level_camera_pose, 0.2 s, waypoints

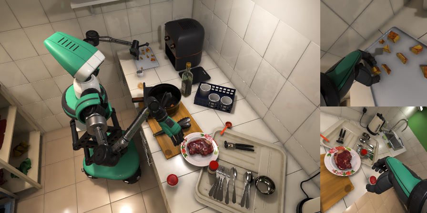R 35 861 514, -1 100 0, 81 1 -58, 54, tips 15 12 124, 21 81 126, 4 81 126, -12 82 122, -27 84 109. L -247 1105 1486, -1 100 0, 29 0 -96, 38, tips 15 -20 124, 24 -74 125, 6 -74 125, -10 -40 66, -21 -39 59. Base. Camera 1123, -3 77 63, 100 4 0
R509715378499600500581501442054t500500500i500500500m500500500r500500500l500500500 L438776622499600500529500404038t500500500i500500500m500500500r500500500l500500500 B500500500

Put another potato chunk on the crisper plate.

R509715379 L438777622499600500529500404039t500501500l500500499
